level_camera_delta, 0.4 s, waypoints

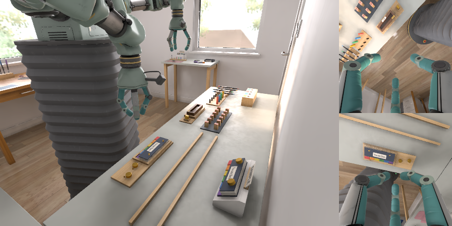R -114 249 531, -1 100 0, -73 -1 -68, 26, tips 0 -22 145, 18 10 144, -18 10 145. L 43 106 1058, 0 100 0, -71 0 -70, 75, tips 0 46 146, 39 -23 146, -39 -23 146. Base. Camera 460, -1 43 90, 100 3 0

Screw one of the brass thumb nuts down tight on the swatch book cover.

R472609447501387500508t500497501i504503502m496503502 L500500500500500500499t500500500i501500500m499500500 B500500500
